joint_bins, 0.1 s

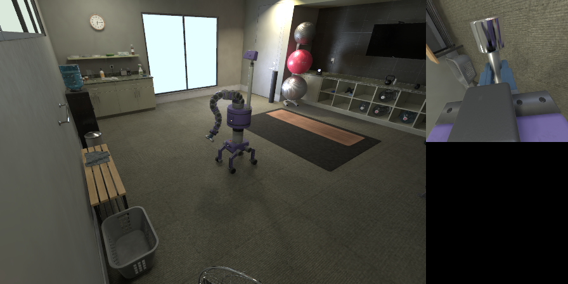R joints -13 27 28 31 -22 -20 62, 497 4 102, 61 1 -79, -79 -2 -61, 18. Torso joints 28. Base. Camera 1784 2073 1335, -48 -74 -47, -84 54 0

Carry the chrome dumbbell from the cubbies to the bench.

128 128 128 128 128 128 128 0 128 142 128 128
